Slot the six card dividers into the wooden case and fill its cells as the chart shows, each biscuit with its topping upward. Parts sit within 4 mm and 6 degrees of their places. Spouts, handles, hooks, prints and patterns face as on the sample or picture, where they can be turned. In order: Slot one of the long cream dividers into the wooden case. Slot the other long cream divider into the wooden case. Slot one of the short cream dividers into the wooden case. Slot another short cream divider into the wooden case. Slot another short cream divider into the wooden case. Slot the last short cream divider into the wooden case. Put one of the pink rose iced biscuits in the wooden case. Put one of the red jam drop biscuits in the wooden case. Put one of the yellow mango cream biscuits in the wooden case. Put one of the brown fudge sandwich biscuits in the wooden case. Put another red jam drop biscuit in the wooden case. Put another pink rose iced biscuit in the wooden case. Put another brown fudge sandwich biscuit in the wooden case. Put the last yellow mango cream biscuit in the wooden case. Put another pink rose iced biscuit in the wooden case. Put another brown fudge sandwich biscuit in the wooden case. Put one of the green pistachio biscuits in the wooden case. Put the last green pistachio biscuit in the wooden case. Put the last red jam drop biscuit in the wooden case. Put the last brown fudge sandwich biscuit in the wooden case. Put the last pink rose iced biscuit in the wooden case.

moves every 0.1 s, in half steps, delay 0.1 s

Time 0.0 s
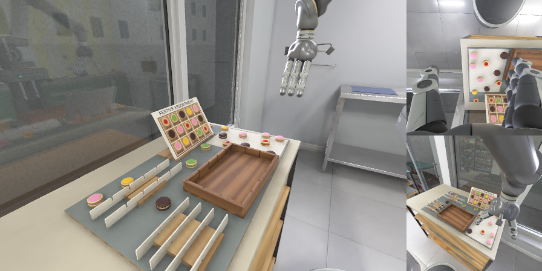C524 R594537455500600500443500418152t500408676i530590678m500590678r470590678e623415376

hold
B505500494
B516500479
B529499461
R497504506 B537498450
B537498452
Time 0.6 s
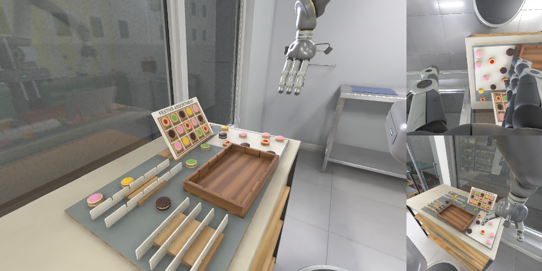C524 R598537467500600500435500424152t500408676i530590678m500590678r470590678e618415385

B529499463
B515500481
hold
R501496496
hold
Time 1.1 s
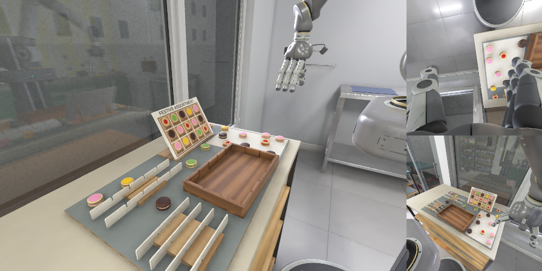C524 R601537475500600500430500429152t500408676i530590678m500590678r470590678e615415393

hold
hold
hold
R490502493t500501500i500499500m500499500r500499500
R477506486t500510500i500490500m500490500r500490500
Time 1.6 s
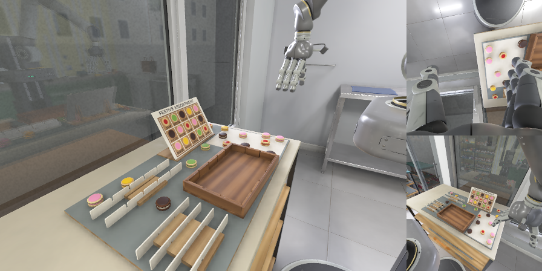C524 R600537474500600500430500429152t500408676i530590678m500590678r470590678e615415392

R462508476500504500500t500512500i500488500m500488500r500488500
R449510470500508500500t500511499i500489499m500489499r500489499
R442512465499510501500t500508499i500490499m500490499r500490499
R440514464499514501500t500507500i500489500m500489500r500489500
R439514463499516501500t500506500i500488500m500488500r500488500
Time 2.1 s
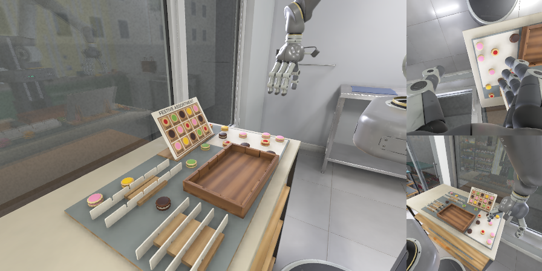C524 R586540466500600499424499435125t500423676i530572678m500572678r470572678e612415390

R439512463499516501500t500507500i500488500m500488500r500488500
R439514463499516501500t500507499i500488500m500488500r500488500
R439514463500516503500t500508499i500488500m500488500r500488500
R437514464499516504500t500509499i500488500m500488500r500488500
R439514463497516503500t500510500i500488500m500488500r500488500
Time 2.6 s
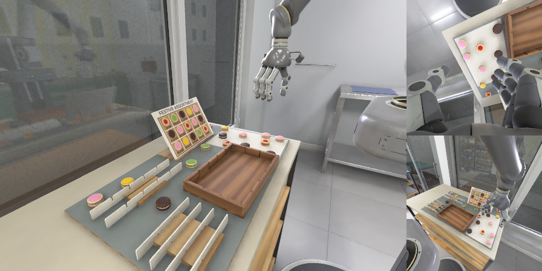C524 R569544456498600499415498448097t500433676i530553678m500553678r470553678e608415388

R440514464499516501500t500510500i500488500m500488500r500488500
R439514463500518503500t500511500i500488500m500488500r500488500
R439514463500518503500t500511500i500488500m500488500r500488500
R439514463499516501500t500511500i500488500m500488500r500488500
R439512465499516501500t500512500i500488500m500488500r500488500
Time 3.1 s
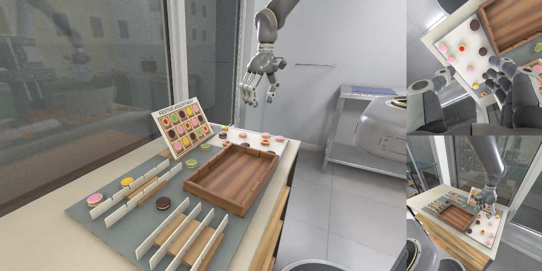C524 R552548446497600498407496462064t500448676i530536678m500536678r470536678e601416387

R439512465500516503500t500512500i500488500m500488500r500488500
R439514463499516504500t500512500i500488500m500488500r500488500
R440514461499516504500t500512500i500488500m500488500r500488500
R439514463500516503500t500512500i500495500m500495500r500495500
R439514463500516503500t500512500i500495500m500495500r500495500
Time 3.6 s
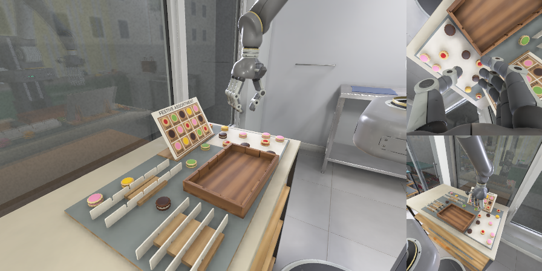C524 R535552436494600499403494478031t500464676i530519678m500519678r470519678e594419386

R439514463500516503500t500512500
R440514464499516501500t500512500
R439512465500518503500t500502499i500498499m500498499r500498499e462514485
R439514463500518503500t500507497i500495498m500495498r500495498
R437512461500516503500t500502500i500499500m500499500r500499500
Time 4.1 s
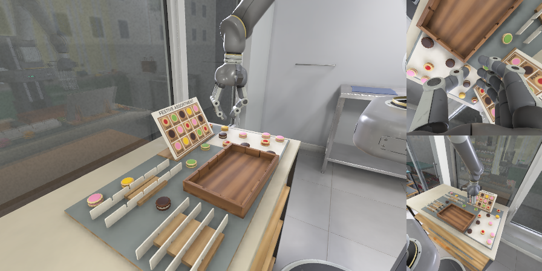C524 R518556426493600500400493494016t500476675i530515677m500515677r470515677e584422383

R439514463500516503500t500507499i500498500m500498500r500498500
R440514464500516503500t500511497i500496499m500496499r500496499
R440514461500516503500t500500501i500502500m500502500r500502500
R439514463500516503500t500500501i500501500m500501500r500501500
R439512463500516503500t500497502i500504501m500504501r500504501
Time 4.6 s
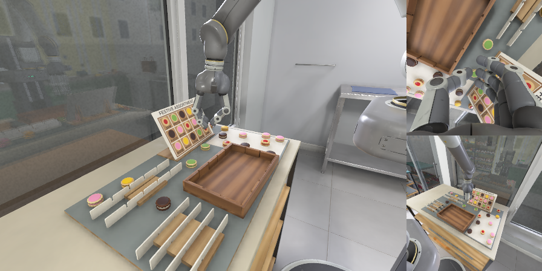C524 R500560416491600501401491510009t500483675i530514677m500514677r470514677e573428379

R440514464500516503500
R440514464500516503500t500499501
R439514463500518503500
R439512463501518504500
R439514463501516504500
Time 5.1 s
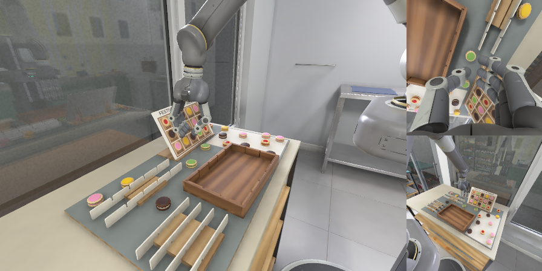C524 R483564406490599503404489526012t500481676i530516678m500516678r470516678e563435373

R439514463500516503500
R439514463500516503500
R439514463500516503500
R440516464501516501500
R442518465503516503500
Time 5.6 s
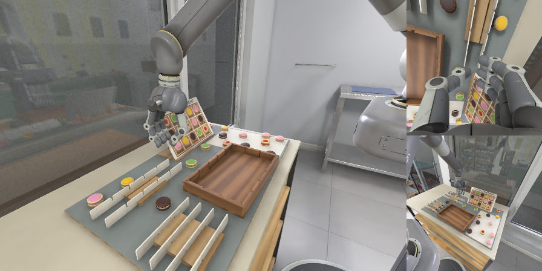C524 R466568396489599505409488541012t500481676i530516678m500516678r470516678e552445366

R440524464501516504500
R444532465500516503500e464552471
R454542472500512503500
R463548478500508503500
R477538489
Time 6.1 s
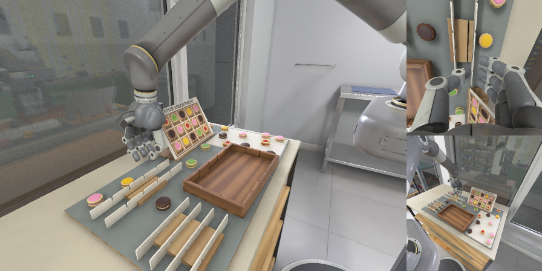C524 R452578387489599507416487552012t500481676i530516678m500516678r470516678e543459359

R491526494
R499514499
R500506500
hold
hold
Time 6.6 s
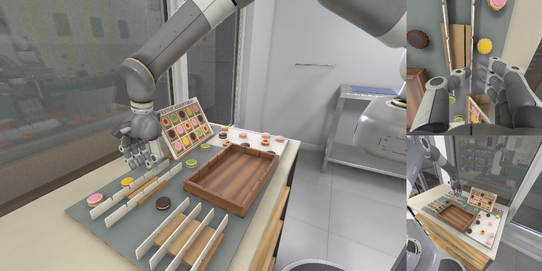C524 R451582386488599507416486552012t500481676i530516678m500516678r470516678e541462359

hold
R500500500
R501504501
R503514503
R506526503
R504534501
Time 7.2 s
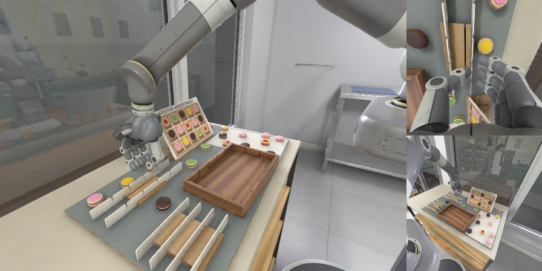C524 R451585387488599507416486552012t500481676i530516678m500516678r470516678e540463360

R504536501
R503530500
R501520499
hold
R500504500
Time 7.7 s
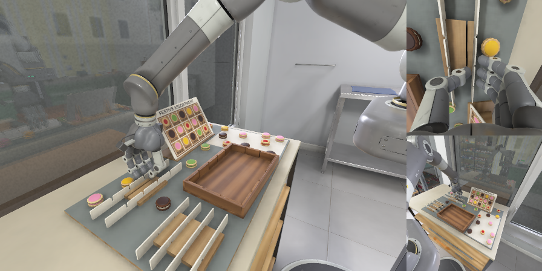C524 R452591387488599507416486552011t500481676i530516678m500516678r470516678e539467360

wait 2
Rt500504500i500496500m500496500r500496500
hold
Rt500504500i500496500m500496500r500496500
Rt500504500i500495500m500495500r500495500
Rt500499500
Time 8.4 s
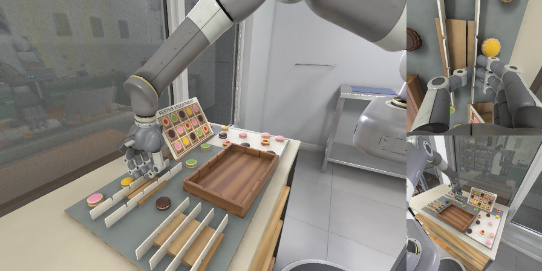C524 R452592387488599507416486552004t500485676i530513678m500513678r470513678e539467360

Rt500499500i500495500m500495500r500495500
Rt500504498i500499499m500499499r500499499
Rt500513495i500496498m500496498r500496498
Rt500520491i500493496m500493496r500493496
Rt500522490i500491496m500491496r500491496
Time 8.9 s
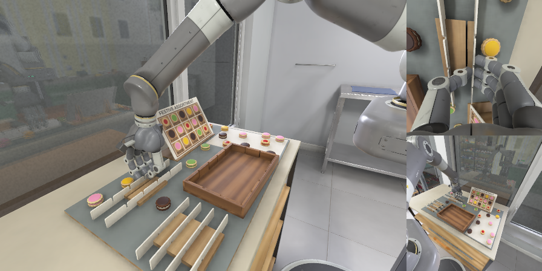C524 R452592387488599507416486552000t500486675i530509677m500509677r470509677e539467360

Ri500491496r500491496
R499492501
R500482500
R500464500500500500500
R506452500m500491496
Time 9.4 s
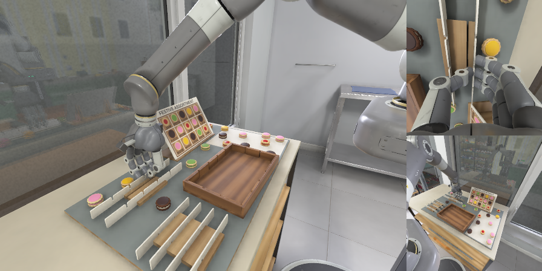C524 R452589386488599507416486552000t500488675i530509677m500508677r470508677e540464360

R521440504
R547434512
R572440517499502501500
R592460523
R602482527497502500500
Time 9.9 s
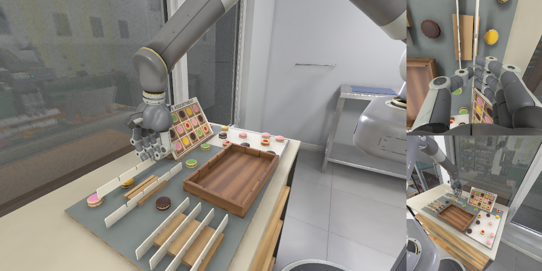C524 R464574389487599507417485553000t500488675i530509677m500508677r470508677e552445361

R605494527
R606498528499502499500
R606500526497504500500
R606500528
R606500528497502497500
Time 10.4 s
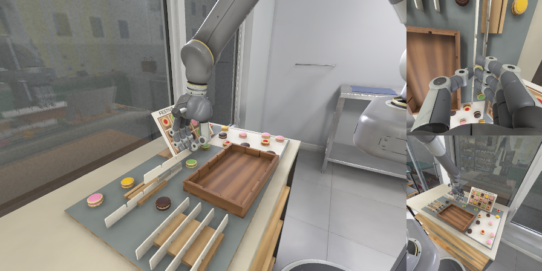C524 R493572396486599505418485555000t500488675i530509677m500508677r470508677e567430367

R605502527497502497500
R604506526497502500500
R595512523
R577520519499502499500
R551522514
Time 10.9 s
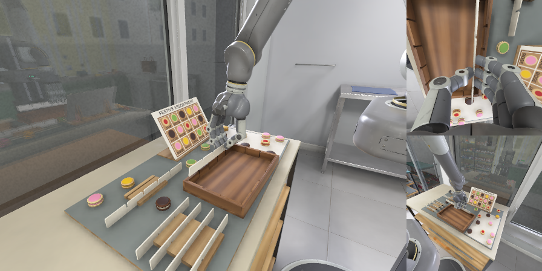C524 R521574403485599503419486557000t500488675i530509677m500508677r470508677e579423375

R524522507
R509516503
R504510501
R503506500
R500502500
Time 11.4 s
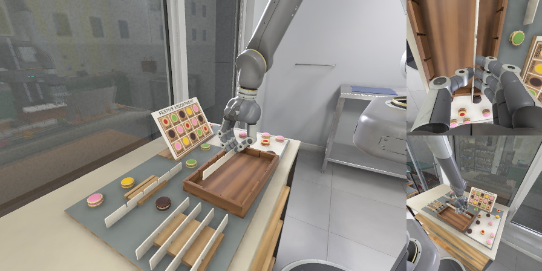C524 R526579404486599503419487557000t500488675i530509677m500508677r470508677e578424377

hold
hold
hold
R499506501496500496500e487508499
R496510504493500490500
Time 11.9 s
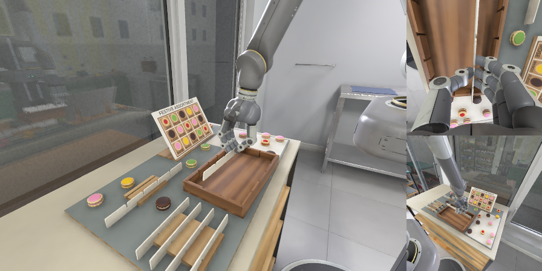C524 R526579404487599502419489557000t500488675i530509677m500508677r470508677e577425377

R494512503
R499512501
R503510500500500500500
R504508501501500499500
R501508501
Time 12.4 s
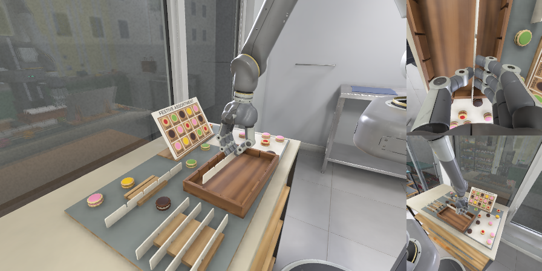C524 R526582405491600500418493557000t500488675i530509677m500508677r470508677e573427378

R500508500503500497500
R499510499
R499510499504500499500
R500512500504500499500
R500512497504500499500
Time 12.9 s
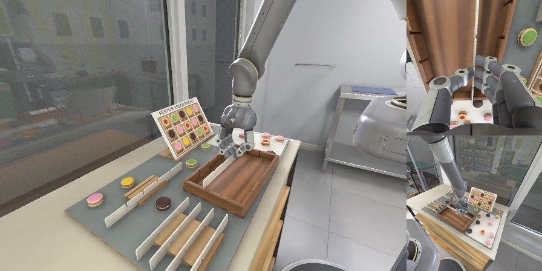C524 R526585405493600503418493557000t500488675i530509677m500509677r470508677e570429376

R499512499503500497500
R499512499
R500512500
R500510500
R500508500
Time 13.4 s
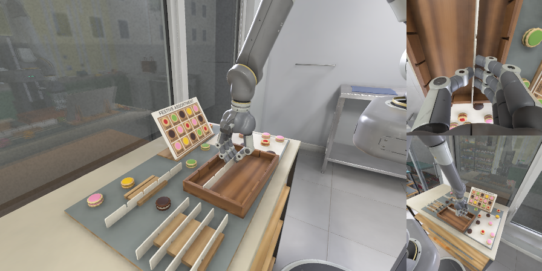C524 R526588405494600504418493557000t500488675i530509677m500509677r470508677e567432375

R500508500
hold
R500502500
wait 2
Rt500510495i500495498m500495498r500495498
Rt500499500i500499500m500499500r500499500
Rt500498500i500501500m500501500r500501500
